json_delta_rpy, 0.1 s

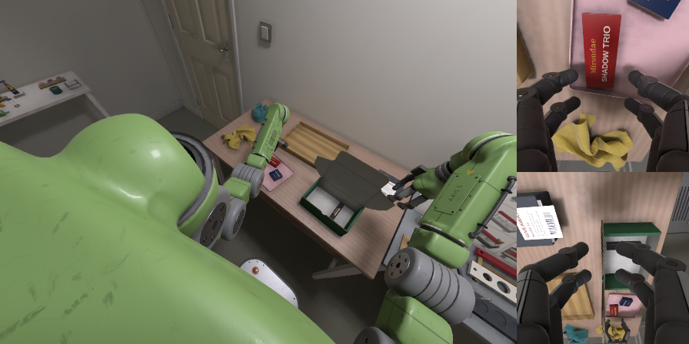R 592 -135 238, 1 14 -99, -100 5 -1, 29, tips 18 -23 147, 18 22 146, -18 22 146, -18 -22 146. L 567 406 71, -1 14 -99, -100 -2 1, 55, tips 18 35 147, 18 -36 147, -18 -35 147, -18 35 147. Base. Camera 88 48 763, 42 37 -83, 66 -75 0

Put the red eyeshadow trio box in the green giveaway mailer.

{"right": {"grip": 0.24}, "left": {"position": {"x": 0.6, "y": 0.1, "z": -10.9}, "rotation": {"roll": -0.3, "pitch": 0.0, "yaw": 0.1}, "grip": 0.45}}
